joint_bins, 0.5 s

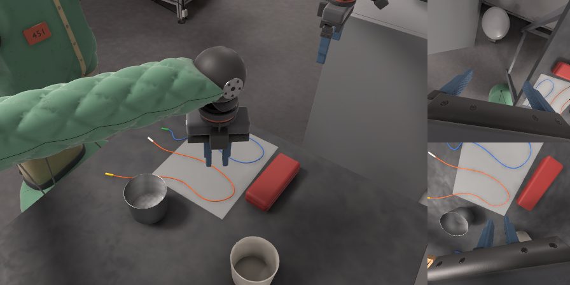R joints 111 41 -106 104 -75 85 -62, 763 -150 946, -1 0 -100, 84 55 -1, 22. L joints 103 47 -92 92 -81 97 -134, 840 284 989, 0 0 -100, 0 -100 0, 110. Torso joints 499. Camera 1002 -579 1525, -34 59 -73, 86 50 0

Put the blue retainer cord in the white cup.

121 93 124 111 129 115 216 51 128 128 128 128 128 128 128 255 128
